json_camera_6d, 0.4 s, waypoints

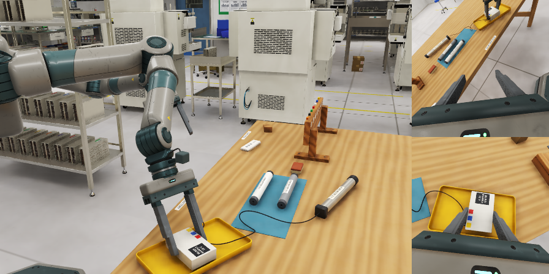R -42 251 883, 32 94 -8, -80 22 -56, 70. L -102 -4 1321, 42 85 -33, -91 37 -20, 90. Camera 569, -2 -94 -34
{"right": {"position": [-0.042, 0.251, 0.883], "rotation": [0.514, -0.243, -0.823, -0.795, 0.224, -0.563], "gripper": 0.070}, "left": {"position": [-0.102, -0.004, 1.321], "rotation": [0.049, -0.383, -0.923, -0.907, 0.370, -0.202], "gripper": 0.090}}

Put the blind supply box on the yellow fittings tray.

{"right": {"position": [-0.045, 0.257, 0.884], "rotation": [0.511, -0.241, -0.825, -0.797, 0.227, -0.560], "gripper": 0.060}, "left": {"position": [-0.102, -0.004, 1.322], "rotation": [0.050, -0.384, -0.922, -0.907, 0.369, -0.203], "gripper": 0.090}}
